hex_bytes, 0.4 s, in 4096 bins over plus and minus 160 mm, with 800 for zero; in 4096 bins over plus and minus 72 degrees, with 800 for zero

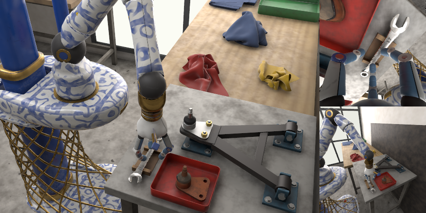R -21 753 717, -1 100 0, -92 -1 39, 44, tips 0 -30 147, 26 15 147, -25 15 147. Base. Camera 801, 0 62 78, 100 0 0

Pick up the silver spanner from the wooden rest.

8008028A9800800800B18800800800800800800800800800800800800
